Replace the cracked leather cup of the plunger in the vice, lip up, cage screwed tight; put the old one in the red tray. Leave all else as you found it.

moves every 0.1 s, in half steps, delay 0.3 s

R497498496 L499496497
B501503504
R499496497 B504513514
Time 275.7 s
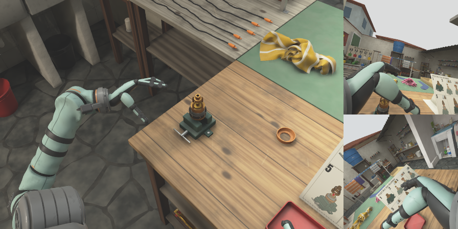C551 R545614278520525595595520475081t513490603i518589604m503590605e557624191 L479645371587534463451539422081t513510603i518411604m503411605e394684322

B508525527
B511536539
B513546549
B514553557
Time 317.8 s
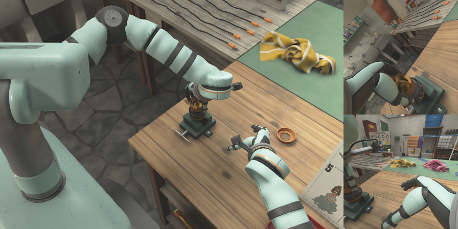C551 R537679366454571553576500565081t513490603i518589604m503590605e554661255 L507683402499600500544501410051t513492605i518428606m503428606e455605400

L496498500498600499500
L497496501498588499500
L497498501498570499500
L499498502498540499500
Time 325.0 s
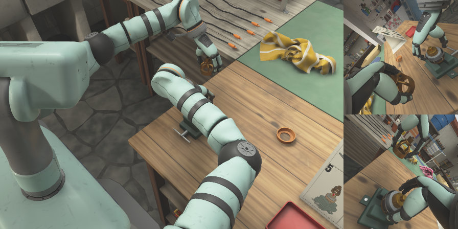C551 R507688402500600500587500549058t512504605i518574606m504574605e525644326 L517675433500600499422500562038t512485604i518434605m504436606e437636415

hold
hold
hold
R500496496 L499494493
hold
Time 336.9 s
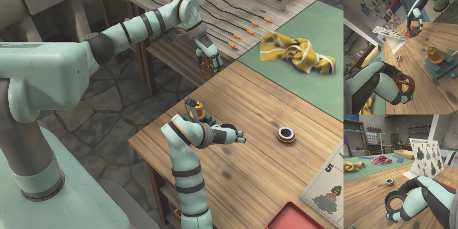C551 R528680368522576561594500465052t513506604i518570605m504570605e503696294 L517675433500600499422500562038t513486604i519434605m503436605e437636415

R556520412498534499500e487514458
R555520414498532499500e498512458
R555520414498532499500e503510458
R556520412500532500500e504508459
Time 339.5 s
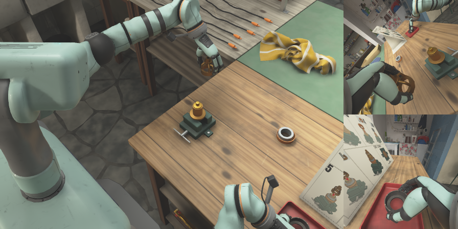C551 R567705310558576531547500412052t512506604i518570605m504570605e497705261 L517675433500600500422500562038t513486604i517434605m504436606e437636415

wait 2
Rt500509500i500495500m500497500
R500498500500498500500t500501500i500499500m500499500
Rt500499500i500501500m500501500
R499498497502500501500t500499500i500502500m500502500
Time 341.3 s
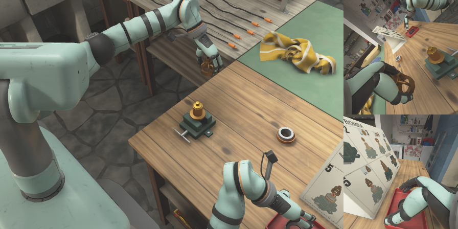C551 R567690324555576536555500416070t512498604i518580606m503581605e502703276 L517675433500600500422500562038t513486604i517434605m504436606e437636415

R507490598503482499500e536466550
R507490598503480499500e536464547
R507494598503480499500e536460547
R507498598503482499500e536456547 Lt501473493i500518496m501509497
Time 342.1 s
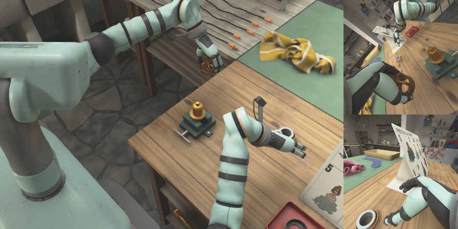C551 R571687369545575549574499433070t512498604i518580606m503581605e516688299 L517675433500600500422500562038t513486604i517434605m504436606e437636415

R499518497
hold
hold
hold
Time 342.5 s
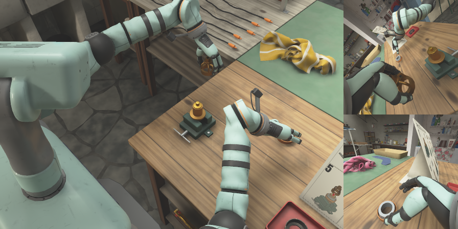C551 R572693380542575552578500438070t512498604i518580606m503581605e519684303 L517675433500600499422500562038t512486604i518435605m504436605e437636415

R507518508 Lt503472492
R513538518
R518548521
R520550522 Lt504471492i499519496
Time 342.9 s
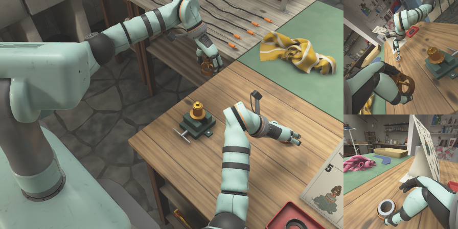C551 R572694380541574552578500438070t512498604i518580606m503581605e519684302 L517675433500600499422500562038t512486604i518435605m504436605e437636415

R514538517
R509522509
R503510504
hold
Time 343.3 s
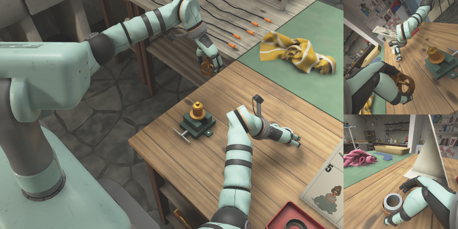C551 R576704385541575552578500438070t512498604i518580606m503581605e521681305 L517675433500600500422500562038t512486604i518435605m504436605e437636415

Rm500499501
hold
Rt500503500i500498500m499496501
Rt501509500i500492500m499491500
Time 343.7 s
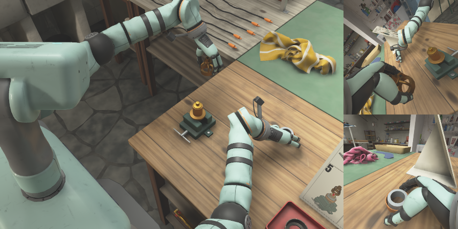C551 R577708387542574552578500438071t512498604i518580606m504582605e521680306 L517674433500600500422500562038t513486605i518434605m504436605e437636415

Rt500512500i500489500m499488500
Rt500510500i500490500m499488500
Rt500501500i500501500m499495500
Ri500501500m499500500
Rt500507500i500496500m499499500
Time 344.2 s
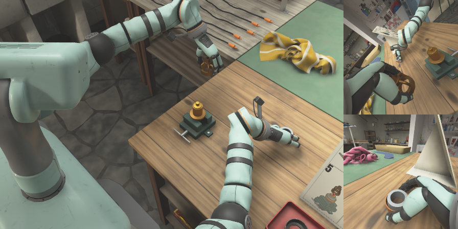C551 R577708387542574552578500438057t513505604i518573606m504576605e521679306 L517675433500600500422500562038t513486605i518434605m504436605e437636415

Rt501514500i499491500m499496500
R499494497t501518498i499489499m499494499
R499476497e509492500
R497450496i500488499m500493499e511490501
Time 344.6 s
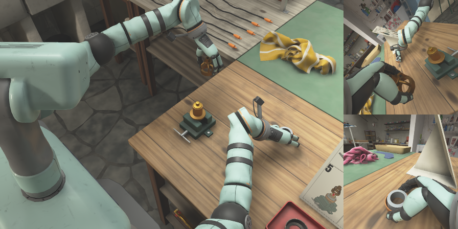C551 R577708387542574552578500438054t513507604i518573606m504573605e521679306 L517675433500600499422500562038t513486605i518434605m504436605e437636415

R489426499500496500500e504490505
R476414503500492500500e498492508
R449426506500484500500e488502505
R425444511500476500500e482512499
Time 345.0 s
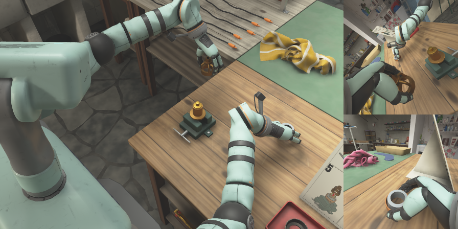C551 R576701387541575553579500439052t513508604i518572605m503572605e522679306 L517675433500600499422500562038t513486605i518434605m504436605e437636415

R412458515500472500500
R409466516501470498500
R406470516500468500500
R406470516500468500500e482508504
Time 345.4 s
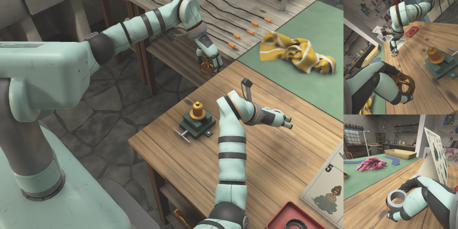C551 R563686389533575558587500451052t513508604i518572605m504572605e520680306 L517675433500600499422500562038t513486605i518434605m504436605e437636415

R406470516500468500500e483504506
R409470516500470500500e481500510
R408470517500468500500t500517498m500494500e491494511
R409474516500466500500e504490509
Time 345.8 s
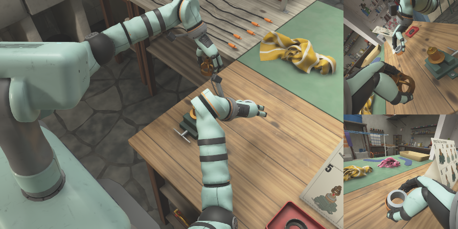C551 R542680394519574564596500473052t513508604i518572605m504572605e514684306 L517675433500600499422500562038t513486605i518434605m504436605e437636415

R417484513501466503500e506492506
R425492511499466502500e505496503
R434500511500466500500
R444508510502472501500
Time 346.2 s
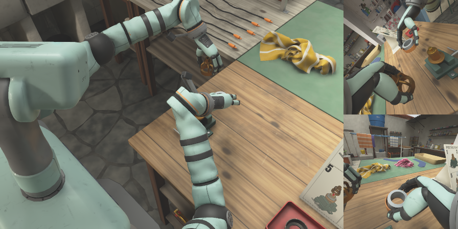C551 R522674398503574567600499497052t512508604i518572605m503572605e511683309 L517675433500600499422500562038t513486605i518434605m504436605e437636415

R466520504501482503500
R489526499
R499516497
R500504496500500500500
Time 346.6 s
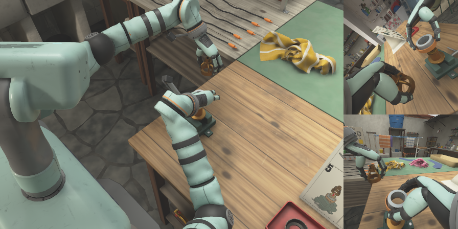C551 R508676401488574566598500519052t512508604i518572605m503572605e512683309 L517675433500600499422500562038t513486605i518434605m504436605e437636415

hold
R499496497
R501498498
R501506498
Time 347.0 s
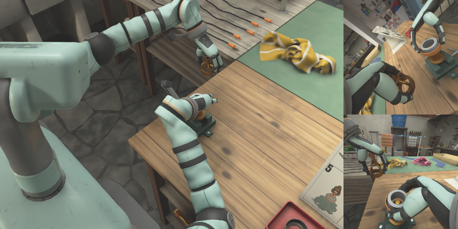C551 R507679401486574565598500521052t512508604i518572605m503572605e512684307 L517675433500600499422500562038t513486605i518434605m504436605e437636415

R501514498
R501514498e512496495
R501510498
hold
hold
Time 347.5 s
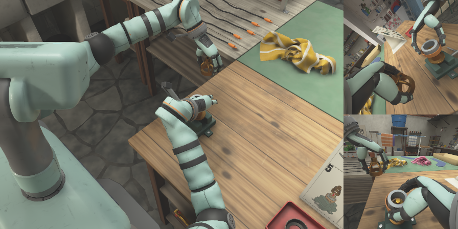C551 R507682402486574565598500521052t512508604i518572605m503572605e513685306 L517675433500600499422500562038t513486605i518434605m504436605e437636415

R499498497
hold
R501500498
R501514498
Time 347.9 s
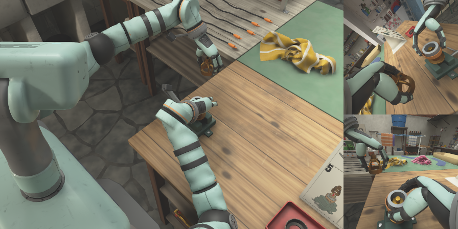C551 R507683402486574565598500521052t512508604i518572605m503572605e514684305 L517675433500600499422500562038t513486605i518434605m504436605e437636415

R499530497
R499532497
R501524498
R499512497 Lm499509498
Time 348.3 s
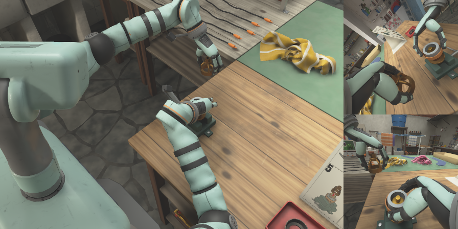C551 R507685402486574565598500521052t512508604i518571605m503572605e514685305 L517675433500600499422500562038t513486605i518434605m504436605e437636415

hold
hold
R501498498500498500500t501513499i499492499m500496499
Rt500504500i500497500m500499500
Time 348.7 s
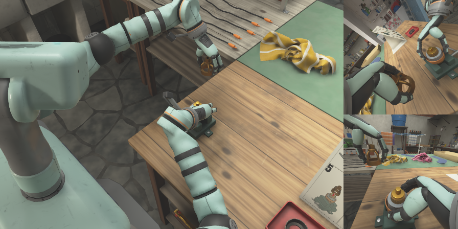C551 R507691402486574566598500520052t512508604i518571605m504572605e514686303 L517675433500600500422500562038t513486605i518434605m503436605e437636415

Rt500499500i500501500m500501500
R499498497500502500500i500501500m500501500
Rt500499500i500502500m500502500 Lt503473492i500518496m501508498
R499494497t500498500i500503500m500503500 L497494494
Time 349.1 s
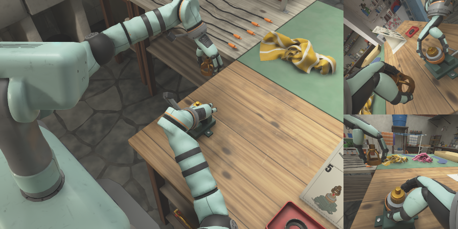C551 R507691402486574565598500521053t513507604i518572605m504572605e515686303 L517675433500600499422500562038t513486605i517434605m502436605e437636415

R502476485t500494500i500505500m500506500e507498499 L493492476
R505454471t500491500i500507500m500508500e506500497 L489490455
R511436456500498500500t500493500m500505500e505504491 L480488434
R519428442500496500500t500497500e507508483 L474486415500500500500
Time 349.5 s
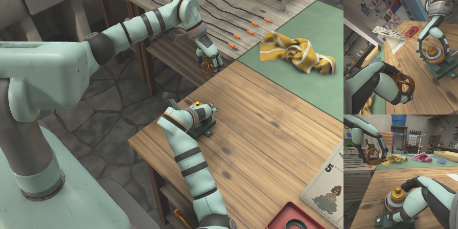C551 R508691402486574565598500520057t512505604i518574605m504574605e514686303 L517675433500600499422500562038t513486605i518434605m503436605e437636415

R534452427502488501500e539508455 L474486408
R551482416503482502500e569506422 L474488410
R560500412503478502500e575502398 L480502420
R560506412502476501500e569494385 L486516439
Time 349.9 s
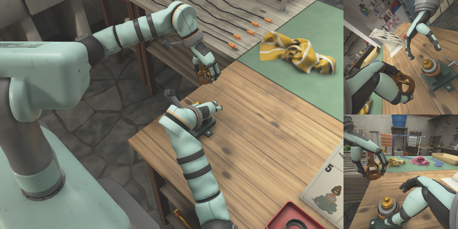C551 R510679393485574565598500522072t512497604i518581605m504581605e515688300 L513673420500600500422500562038t514486604i518434605m503436605e427640418

R556508416502478501500e559488382 L492522466
R548508426503480502500e548482389 L495522488
R536506444502484501500 L497514498
R525502463500490500500
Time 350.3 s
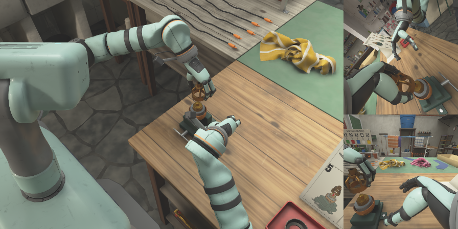C551 R521677374474572564593500537072t512497604i518581605m504581605e530688279 L508674403500600501422500562038t514485604i518434605m503436605e420644419

R512500482500494500500
R501498494 Lt501473492m501508498
hold
hold
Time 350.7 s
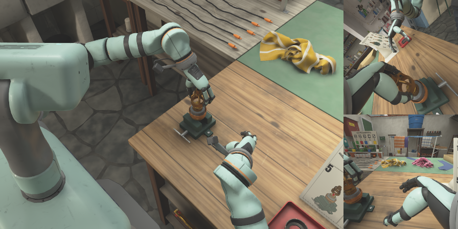C551 R530679362466571562588500548072t512497604i518581605m504581605e537685260 L508678402500600500422500562038t514486604i518434605m503436605e420647419

hold
hold
L498496499
hold
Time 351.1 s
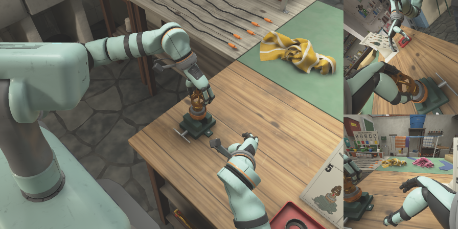C551 R530679361466571561587500549072t512497604i518581605m504581605e537685258 L508678402500600500422500562038t513485604i518434606m503436605e420647419

hold
L496508500
L496518500
L496518500
L497514498
L497510498
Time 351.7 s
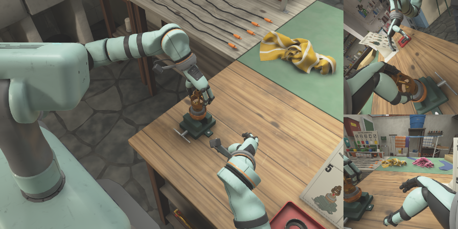C551 R530679361466571561587500549072t512497604i518581605m504581605e537685259 L507680402500600500422500562038t512485604i518434606m503436605e419647419

L498506499
Lt503473492i499520495m501510497
hold
L498500499
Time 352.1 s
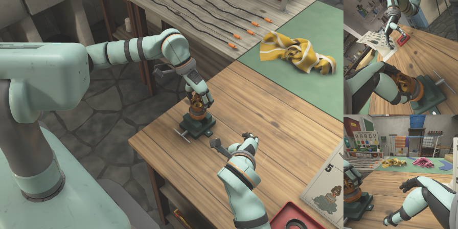C551 R530679361466571561587500549072t512497604i518581605m504581605e537685259 L507683402500600500422500562038t512485604i518434605m503435606e419649418

Lt504472491i499521495
L498500499500504500500
L498500499500532500500
L498500499502562501500t503470491i498521495
L498500499502586501500
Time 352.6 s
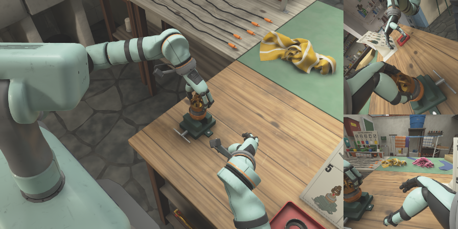C551 R530679361466571561587500549072t512497604i518581605m504581605e537685259 L507683402500600500422500563038t513485604i519434605m503436605e419649418

L499500497500600500500
L499502497500606500500
L497500496500606500500
L497500496502606501500
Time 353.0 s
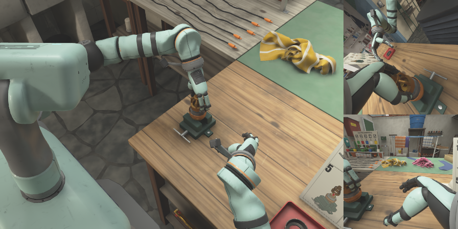C551 R530679361466571561587500549072t512497604i518581605m504581605e537685259 L508683402500600500463500593038t513485604i517434605m503436605e427644417

L497500496502606501500i500522495m501510498
L497500496502606501500
L497500498502606501500
L497500498502606501500
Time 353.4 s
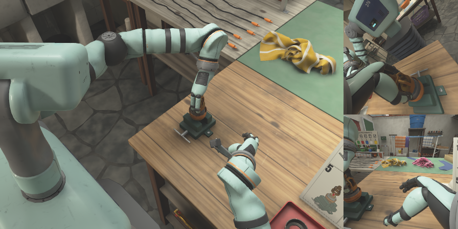C551 R530679361466571561587500549072t512497604i518581605m504581605e537685259 L508683402501600500542500591038t513485604i517434605m503436605e448631409

L497500498502608501500
L496500500502608501500
L496500500502606501500
L496500500502606501500t502471491i498521495e483466509
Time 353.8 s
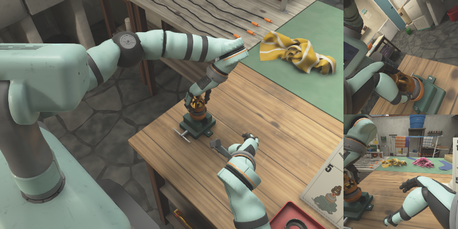C551 R530679361466571561587500549072t512497604i518581605m504581605e537685259 L508683401500600499594500533038t514485604i519434605m504436605e461622396

L495500502500608500500
L495500502500606500500
L495500502500606500500
L495500502500606500500
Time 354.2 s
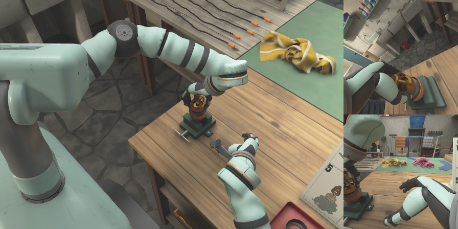C551 R530679361466571561587500549072t512497604i518581605m504581605e537685259 L507683401500600500589500454038t514485604i518434605m503436605e461614395

L496500503500606500500
L496500503500606500500e439488544
L496500503500606500500
L496500503498604499500
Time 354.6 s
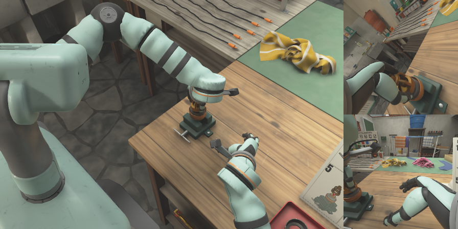C551 R530679361466571561587500549072t512497604i518581605m504581605e537685258 L507683401500600500527500404038t514485604i517434605m503436605e453605401

L497500501498604499500
L499500502500606500500
L497500501500604500500
L497500501498594499500
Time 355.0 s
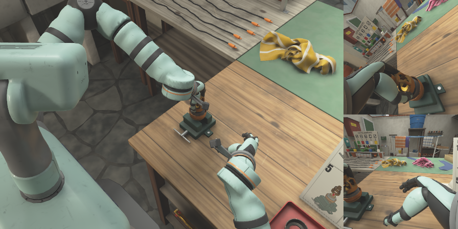C551 R530679361466571561587500549072t512497604i518581605m504581605e537684258 L507684402500600500449500414038t514485604i517434605m503436605e439602410

L497500501498576499500t501472491i500521495
L498498499499544497500
L498498499
hold
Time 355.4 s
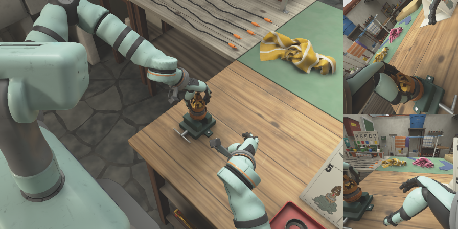C551 R530679361466571561587500549072t512497604i518581605m504581605e537685258 L507684402500600500404500471038t514485604i517434605m503436605e424604417

hold
L499498497t500485497i500511499m500505499
L500496496500498500500t501500500i499500500m500501500
L500494496500496500500t500501500i500499500m500499500
L499496497500488500500t500501500i500498500m500498500
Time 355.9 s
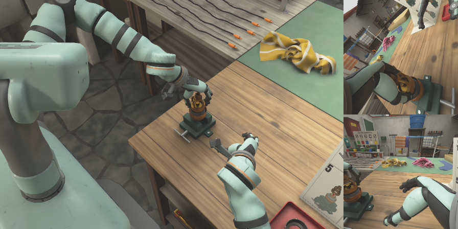C551 R530679361466571561587500549072t512497604i518581605m504581605e537685258 L507684402501600500402500483038t513485604i518434605m503436606e421604417

L499496497500464500500t501501500i500498500m500498500
L499496497500438500500t501502500i500497500m500497500
L499498497500416500500t501507500i500495500m500495500e554494482
L501498498502400501500i500497500
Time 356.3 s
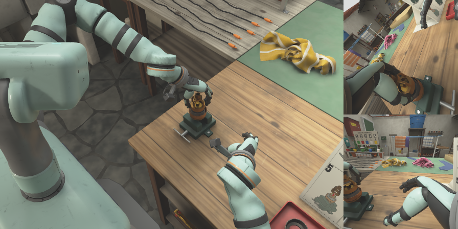C551 R530679361466571561587500549072t512497604i518581605m504581605e537685258 L507683402500600500403500474043t512488604i518432605m503434606e422604417

L501496498502396501500t500503500i500499500
L499496497502394501500i500501500
L498496499502394501500t499499500
L498496499502394501500i500501500
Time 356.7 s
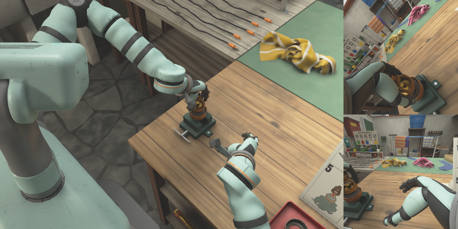C551 R530679361466571561587500549072t512497604i518581605m504581605e537685259 L507683402500600499440499420053t513494604i518427605m503429606e432603414

L498496499502396501500
L497496498502396501500
L497498496502394501500
L498498499500396500500
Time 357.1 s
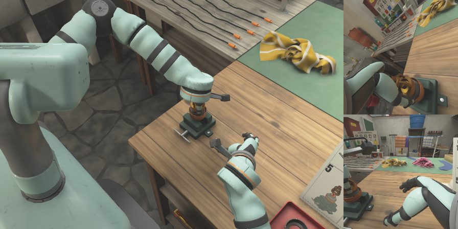C551 R530679361466571561587500549072t512497604i518581605m504581605e537685259 L507683402500600499516499401052t513493604i518428605m503429606e448603404

L498498499500396500500
L497498498500396500500
L496498500500398500500
L497498501500398500500e508550498
